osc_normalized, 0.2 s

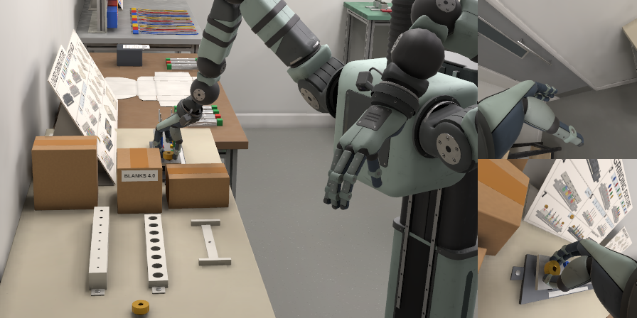R 299 -539 66, -1 0 -100, 50 -87 -1, 23, tips 12 20 104, 20 55 105, 5 57 105, -8 36 47. L 471 383 329, -1 0 -100, -97 -23 1, 81, tips 13 10 103, 18 -89 104, 3 -89 105, -11 -90 102. Base. Camera 1135 1159 718, -49 -80 -33, -86 51 4

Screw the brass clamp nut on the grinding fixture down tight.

[-0.005, -0.001, 0.006, -0.008, 0.006, -0.588, 0.80, 0.000, 0.000, 0.000, 0.000, 0.000, 0.000, 0.000, 0.000, 0.000, 0.000, 0.000, 0.000, -0.005, -0.002, 0.003, 0.000, 0.000, 0.000, -1.00, 0.000, 0.000, 0.000, 0.000, 0.000, 0.000, 0.000, 0.000, 0.000, 0.000, 0.000, 0.000, 0.000, 0.000, 0.000]
